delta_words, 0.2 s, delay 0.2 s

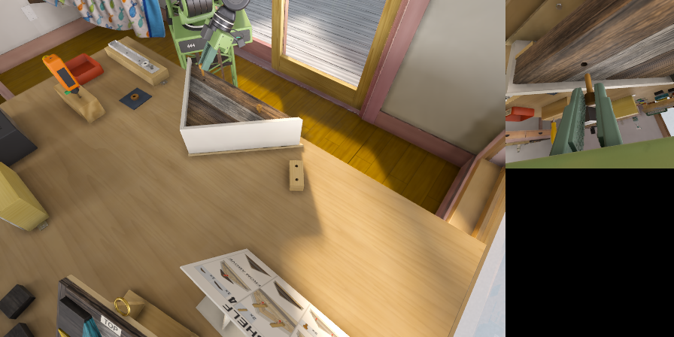R -191 551 770, -52 79 -31, 48 -3 -88, 14. Base. Camera 703, -4 83 56, 100 5 0

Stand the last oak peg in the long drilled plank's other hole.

R left 1 down 9 tipaway 1 tipleft 1 close 7 B500500500
